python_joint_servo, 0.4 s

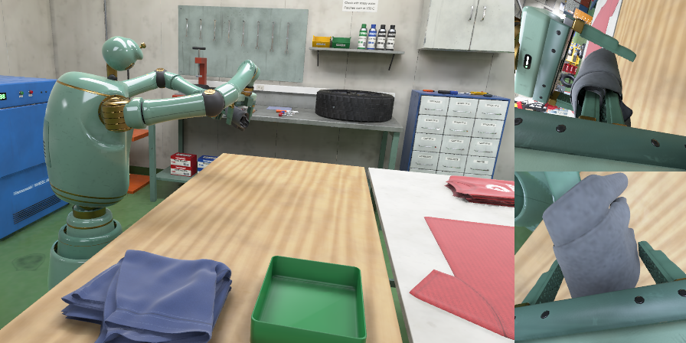R joints 111 22 -73 65 150 -134 -13, 596 -128 258, -7 22 -97, 94 34 0, 99. L joints 122 24 -110 98 -161 -1 -170, 579 -102 281, 33 -91 -24, -28 15 -95, 4. Torso joints 230. Base. Camera -96 -1660 525, 44 85 -28, 89 -45 5
right.servo_j([1.933, 0.391, -1.270, 1.130, 2.618, -2.333, -0.231])
right.gripper.move(0.099)
left.servo_j([2.128, 0.410, -1.924, 1.710, -2.811, -0.011, -2.976])
left.gripper.move(0.004)
torso.move(0.230)
base.move(0.000, 0.000, 0.000)

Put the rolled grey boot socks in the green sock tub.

right.servo_j([1.933, 0.408, -1.273, 1.161, 2.626, -2.328, -0.218])
right.gripper.move(0.091)
left.servo_j([2.129, 0.410, -1.925, 1.710, -2.811, -0.011, -2.976])
left.gripper.move(0.000)
